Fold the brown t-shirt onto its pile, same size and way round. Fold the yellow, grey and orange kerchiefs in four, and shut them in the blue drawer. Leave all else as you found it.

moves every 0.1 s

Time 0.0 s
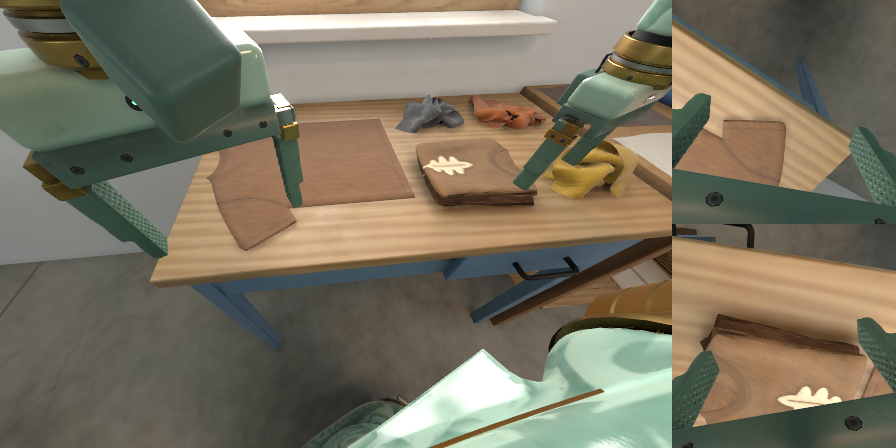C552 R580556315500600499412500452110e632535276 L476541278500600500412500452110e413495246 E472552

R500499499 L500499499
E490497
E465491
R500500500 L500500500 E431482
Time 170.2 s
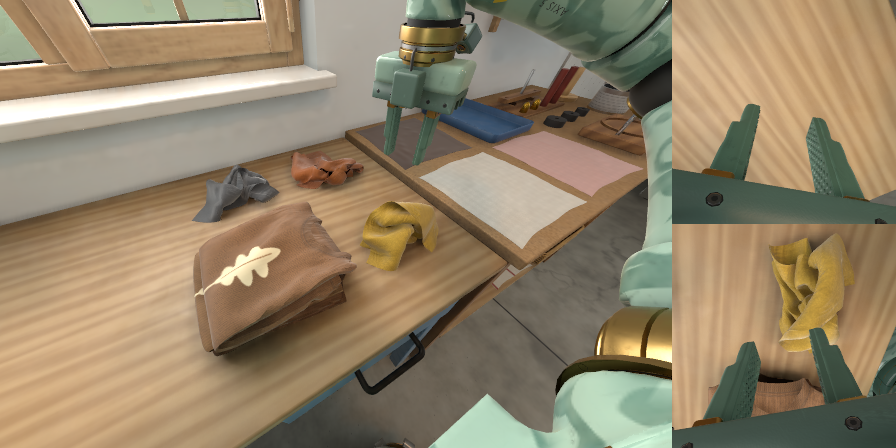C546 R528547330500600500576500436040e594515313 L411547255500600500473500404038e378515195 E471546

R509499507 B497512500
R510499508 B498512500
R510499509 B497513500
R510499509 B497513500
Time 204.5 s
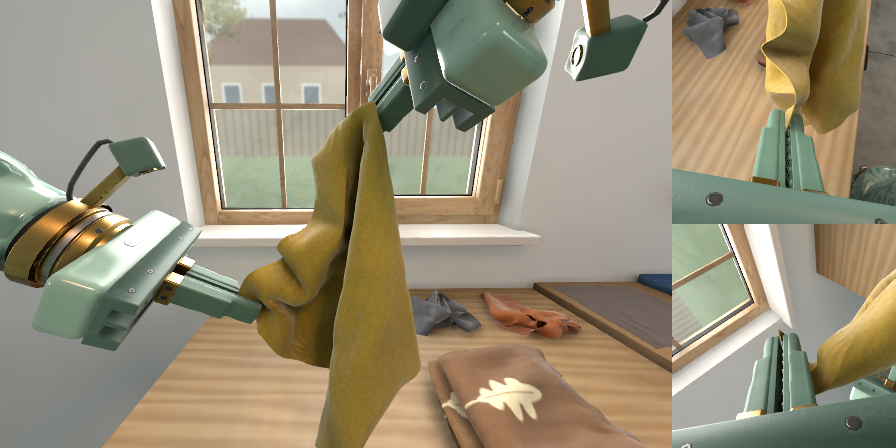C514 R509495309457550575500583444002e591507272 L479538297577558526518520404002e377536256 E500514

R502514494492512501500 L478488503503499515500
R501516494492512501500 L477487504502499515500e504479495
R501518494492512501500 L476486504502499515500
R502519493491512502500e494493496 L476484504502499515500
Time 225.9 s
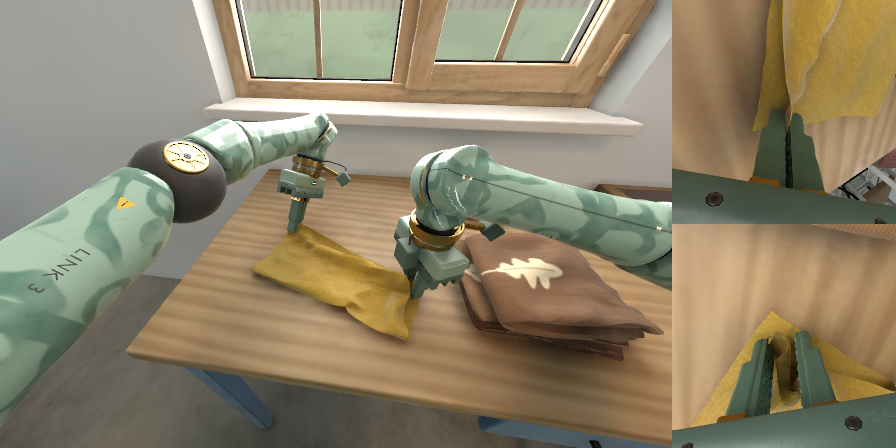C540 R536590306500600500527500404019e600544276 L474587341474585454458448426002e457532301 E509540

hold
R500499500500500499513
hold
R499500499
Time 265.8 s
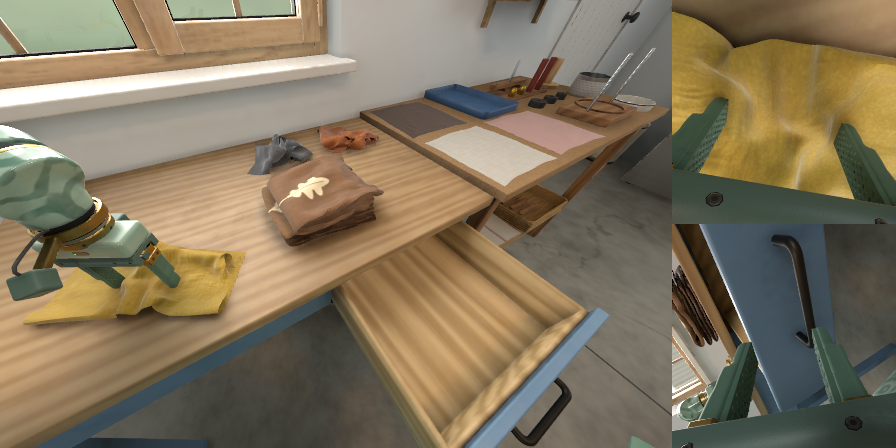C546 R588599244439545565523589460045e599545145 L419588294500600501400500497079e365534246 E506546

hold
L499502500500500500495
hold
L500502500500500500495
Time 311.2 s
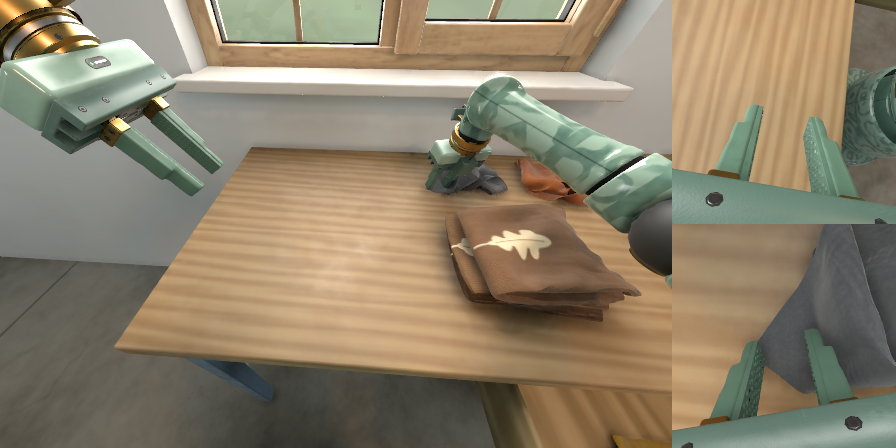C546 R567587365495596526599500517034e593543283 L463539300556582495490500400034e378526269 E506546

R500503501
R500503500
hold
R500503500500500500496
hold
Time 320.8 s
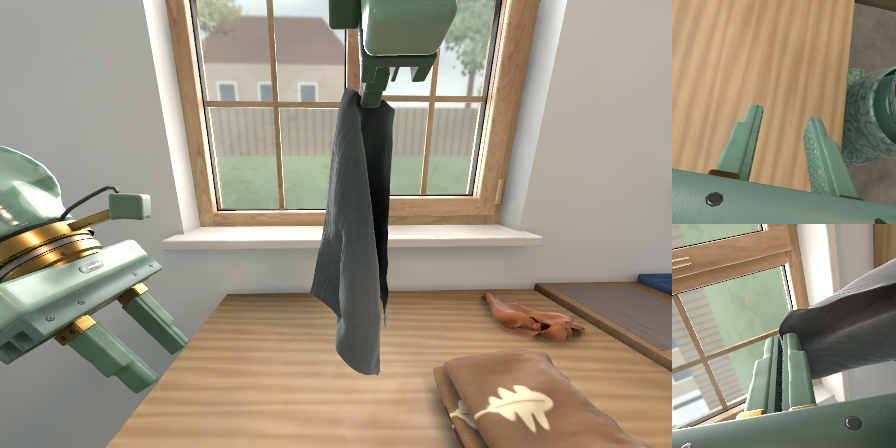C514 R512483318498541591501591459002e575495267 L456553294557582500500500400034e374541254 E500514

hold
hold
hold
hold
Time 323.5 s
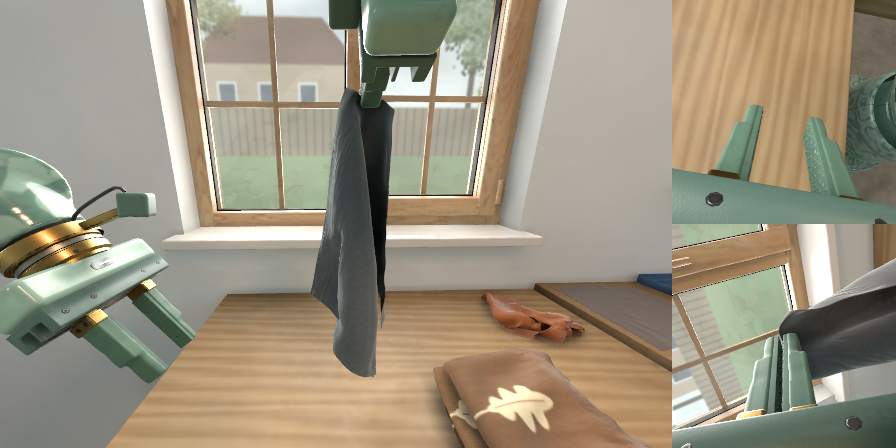C514 R512483318498541591501591459002e575495267 L457553297561579499498500400034e375542256 E500514

L508498522498503488500
L509497525498504486500
L509497527498504485500
L509497527499504485500
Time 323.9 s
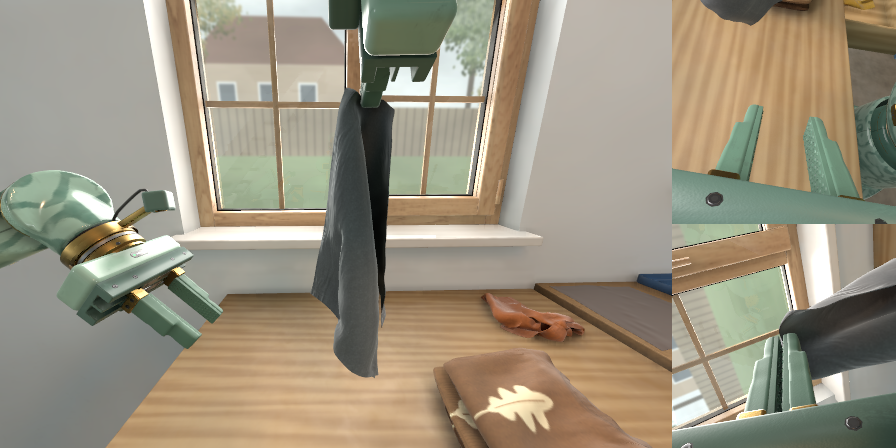C514 R512483318498541591501591459002e575495267 L460552307575566493492498400034e378546261 E500514

L509497526499504486500
L509497526499504486500
L509497527498503486500
L508497527498503486500
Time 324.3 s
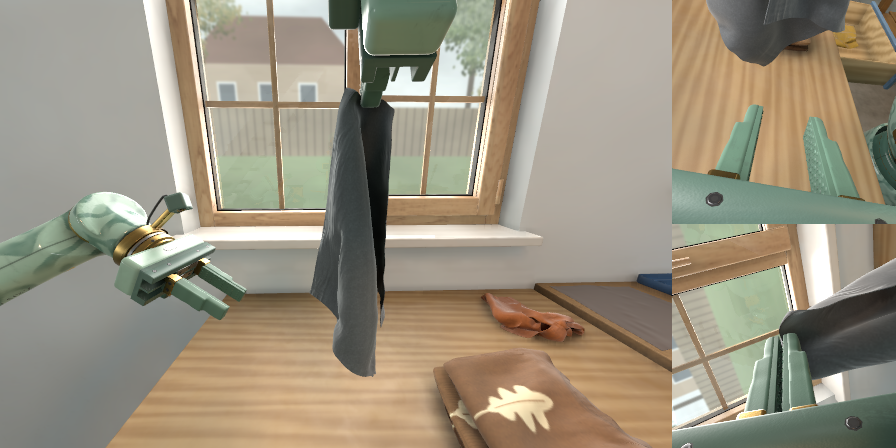C514 R512483318498541591501591459002e575495267 L463551317585552487486498401034e384551268 E500514

L508496526498504485500
L508496526498504485500
L507497523499503487500
L506497520499503489500
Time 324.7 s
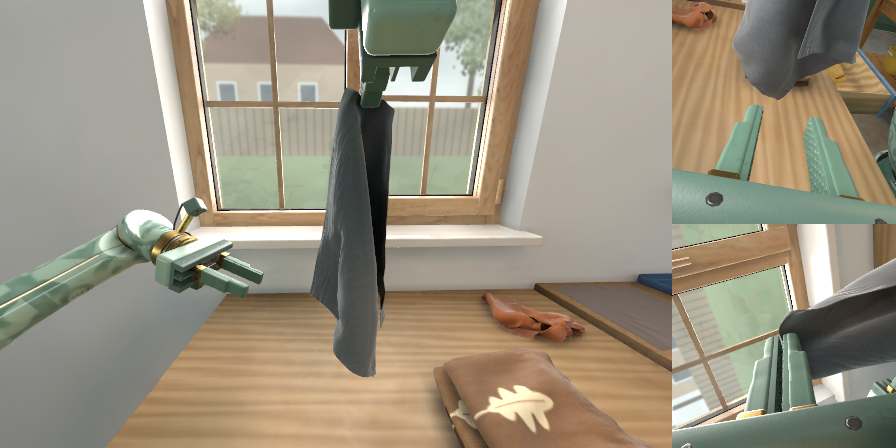C514 R512483318498541591501591459002e575495267 L467550330593531480480499402034e392556276 E500514

L505497515499502492500
L504498511499501494500
hold
hold
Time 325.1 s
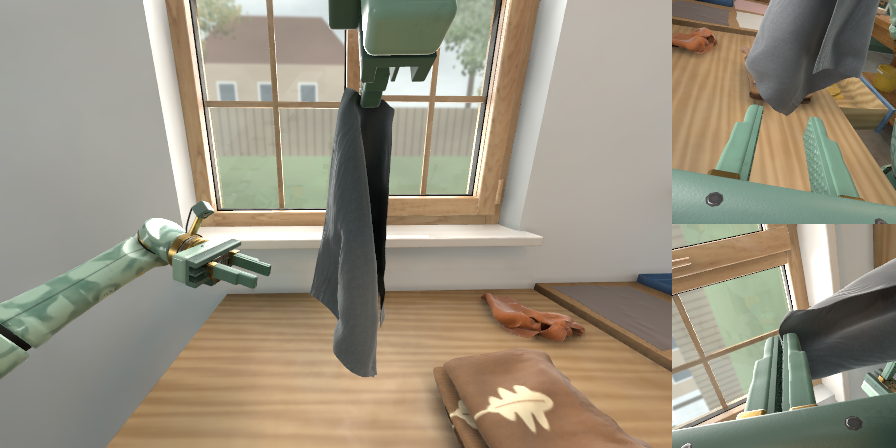C514 R512483318498541591501591459002e575495267 L468550335595522478477500403034e398557280 E500514

L500499499
hold
hold
L502498498500501500500
L505496496500503500500
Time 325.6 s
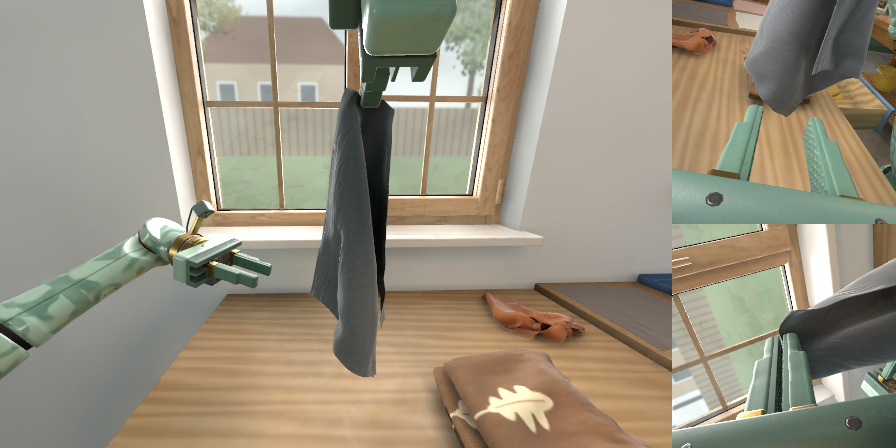C514 R512483318498541591501591459002e575495267 L469549335595522477477500403034e398557280 E500514

L509495493500504499500
L512495491500505499500
L514494489500506499500
L516494489500506499500
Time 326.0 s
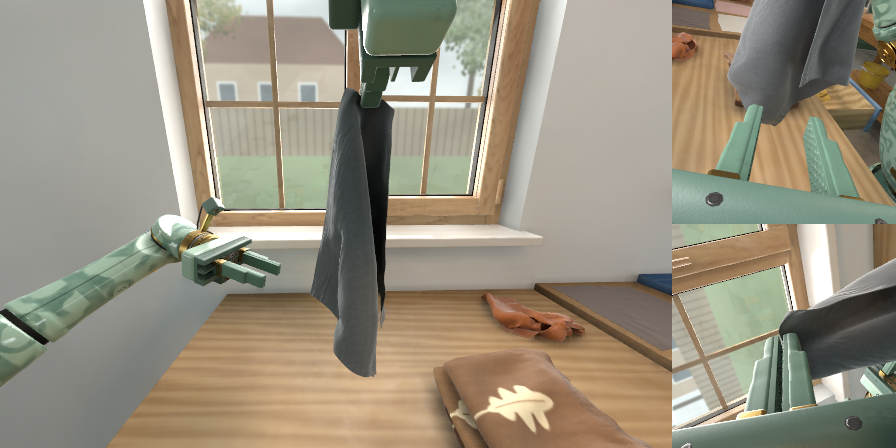C514 R512483318498541591501591459002e575495267 L474547331593521470469500405034e401556282 E500514

L517495488500507499500
L518496488500507499500
L518498489500505499500e506498504
L518499490500503499500e504500502
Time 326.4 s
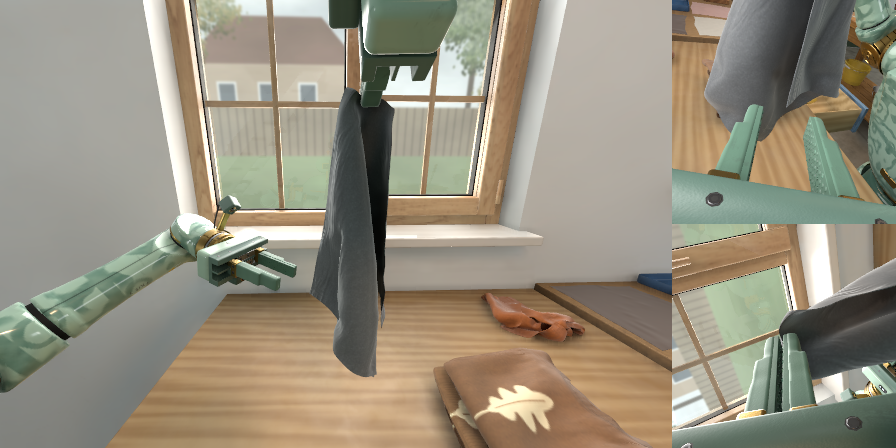C514 R512483318498541591501591459002e575495267 L481546327591519462461500408034e404556284 E500514

L517500491
L518501491
L518503491
L517503492
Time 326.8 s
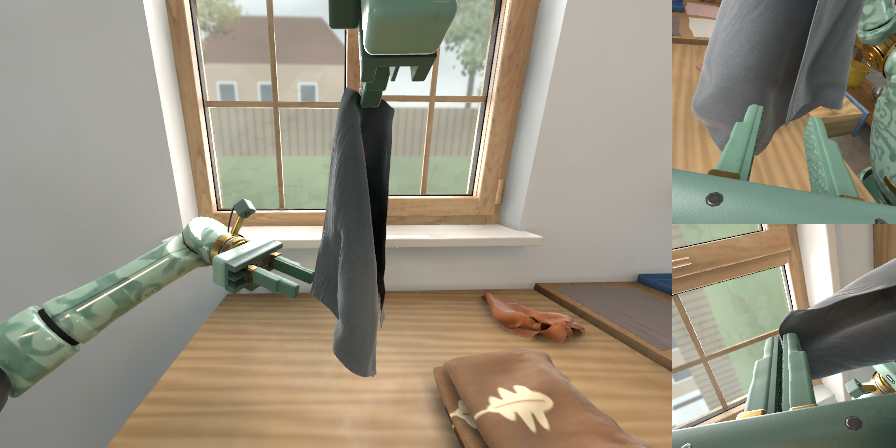C514 R512483318498541591501591459002e575495267 L489547323590519462461500408034e405558284 E500514

L516503492
L515503493
L511504495
L507503497
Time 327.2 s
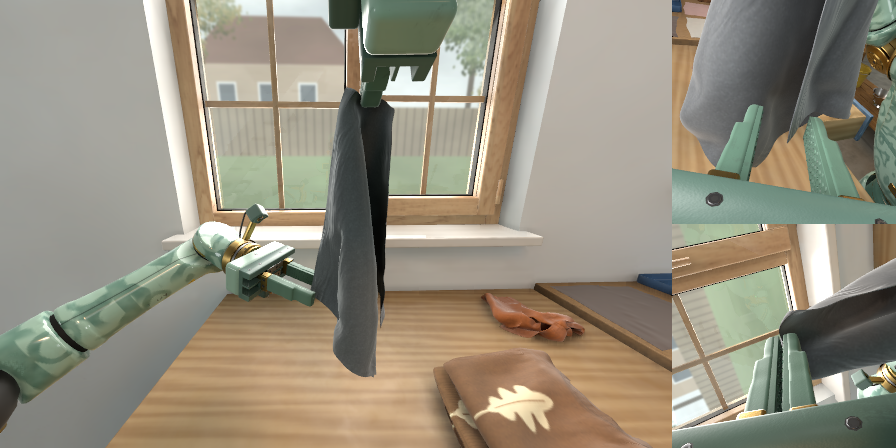C514 R512483318498541591501591459002e575495267 L494549321590519462461500408034e407560285 E500514

L504501498
hold
L500499499
hold
L499499499500500500483
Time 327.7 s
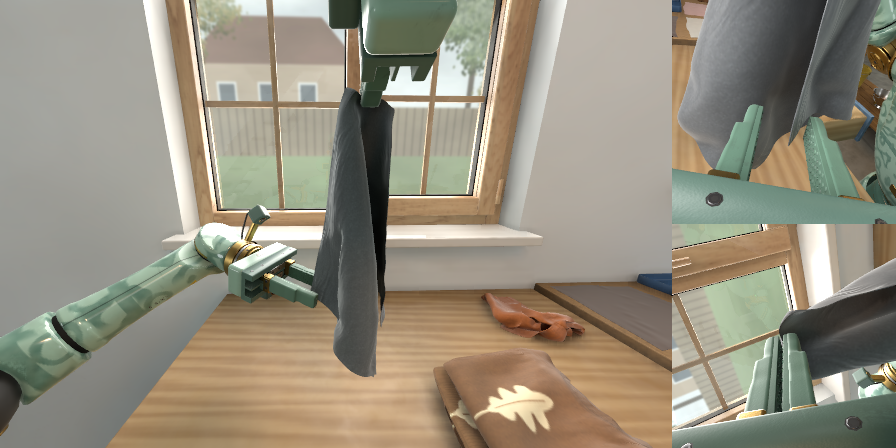C514 R512483318498541591501591459002e575495267 L495549321590519462461500408034e407560285 E500514

hold
hold
hold
L500500499500500500483
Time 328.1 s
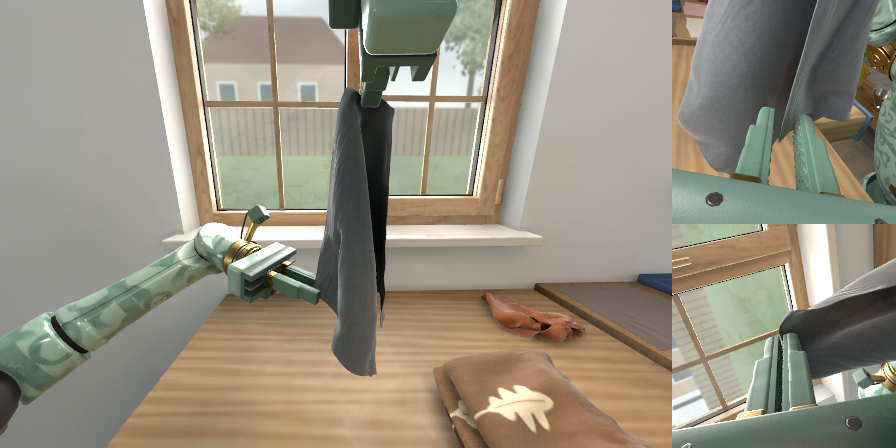C514 R512483318498541591501591459002e575495267 L495549321590519462461500408017e407560285 E500514

hold
hold
hold
hold
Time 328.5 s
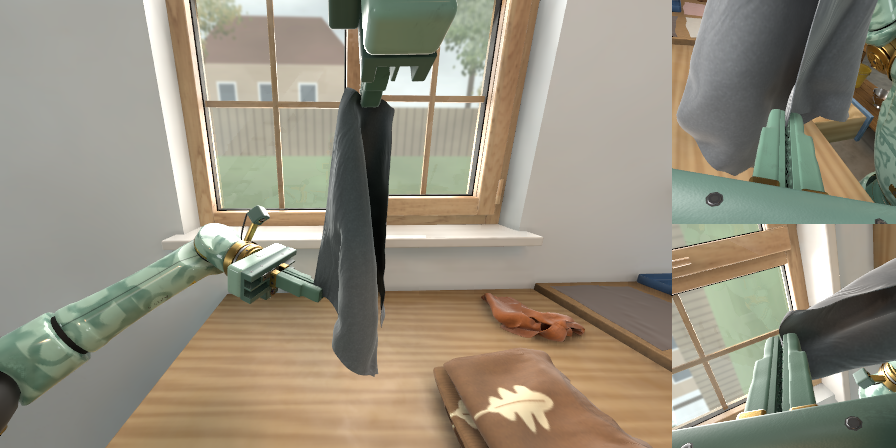C514 R512483318498541591501591459002e575495267 L495549321590519462461500408002e407560285 E500514

hold
hold
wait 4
L498498500501499501500
R500500499500499501500 L494497500502498503500
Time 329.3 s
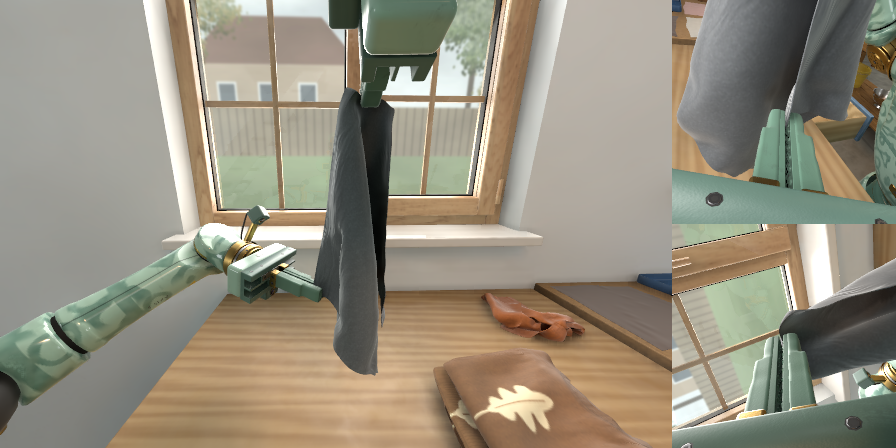C514 R512483318498541591501591459002e575495267 L495549321591519462461501408002e407560285 E500514

L489496499504496504500
R500501500499499501500 L486495499506495505500
R499501500499498501500 L483494499507494507500
R499502500498498501500 L481493499507494508500
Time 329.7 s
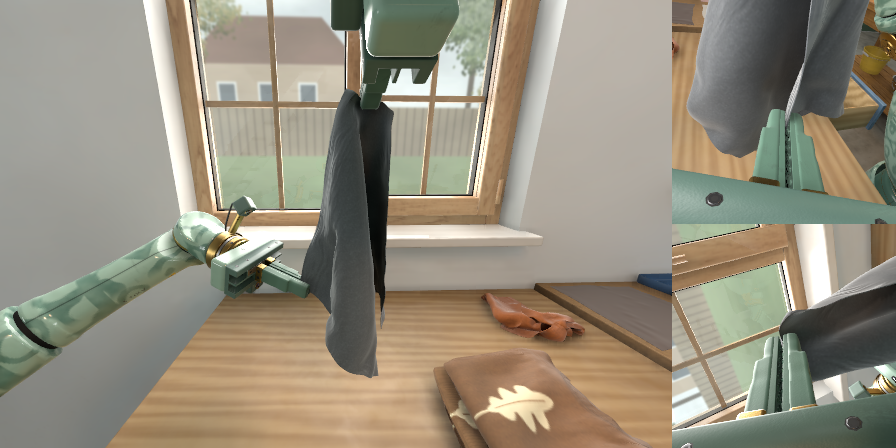C514 R512484319496542591501591458002e576496268 L490548321591527469466504406002e401556282 E500514

R500503499498498501500 L481493499507494508500
R499503499499498501500 L481492499508493508500
R499503499499498502500 L481492500508493508500
R499502499498498502500 L481491500508493508500
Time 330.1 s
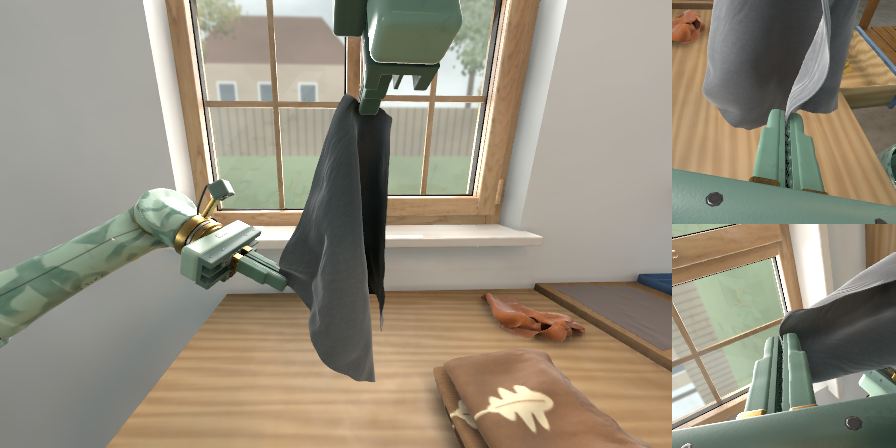C514 R511485319493543590501590457002e577497269 L482545321590540481475511404002e393550277 E500514

R500503500 L481491499508493508500
R500504500499498501500 L482491499508493508500
R500504500499498501500 L482491499507493508500
R500504500498498501500 L483491500507493508500
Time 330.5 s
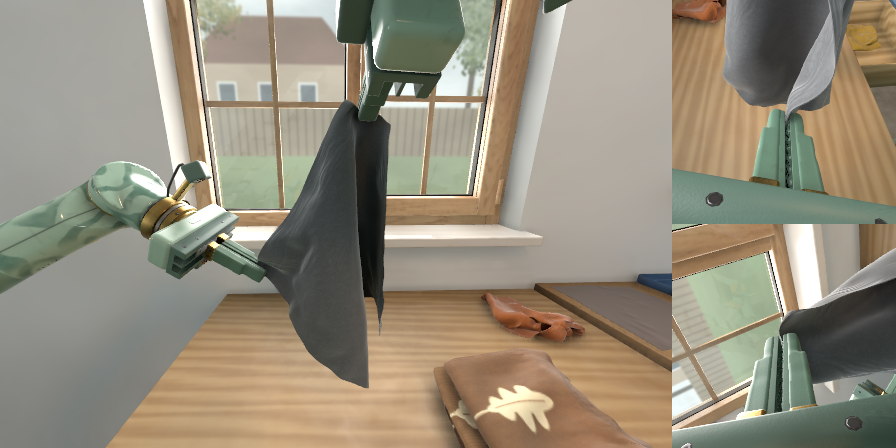C514 R511487319490545589501589455002e578498270 L474541321585552495483519403002e388545272 E500514

R499504500498498501500 L483490500508493508500
R499504499498498501500 L484490499508493508500
R499504499499498501500 L484490499508493508500
R500504499499498501500 L485490500508493508500
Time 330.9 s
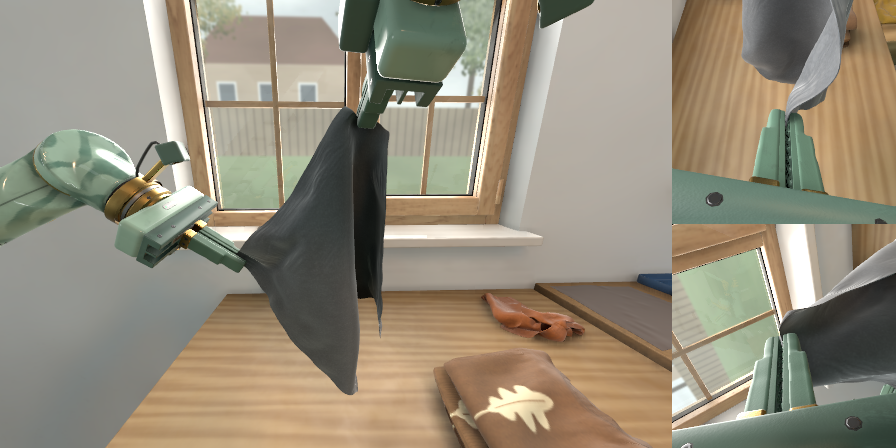C514 R511489319486547587501588452002e579500271 L466537321578562512491529405002e384540267 E500514

R500504500498498502500 L486490500508493508500
R500505500498498502500 L486489499508493508500
R499505500498498501500 L486488499507493508500
R499505500498498501500 L486488499507493508500
